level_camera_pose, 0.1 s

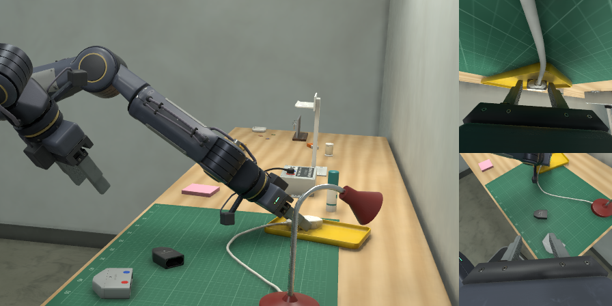R -214 254 987, 44 77 47, 72 1 -69, 56. L 158 399 1283, 72 62 33, -41 0 91, 52. Camera 422, 1 20 98, 100 -4 0
R446563497544577547572501431056 L539600571572562533459500591052

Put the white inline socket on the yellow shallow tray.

L538595571572562533459500591052
